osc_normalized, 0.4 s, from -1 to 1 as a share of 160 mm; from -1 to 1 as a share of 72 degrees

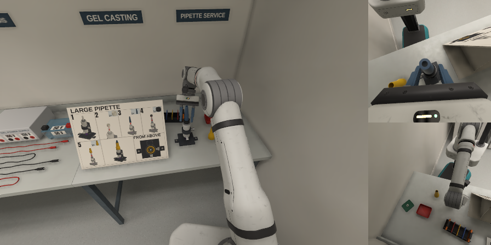R 590 211 157, -56 2 -83, 4 100 0, 45. Camera 7 159 670, 73 8 -67, 11 -99 0

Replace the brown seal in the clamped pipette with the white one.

[-0.001, -0.009, -0.005, 0.011, 0.001, -0.588, 0.18]
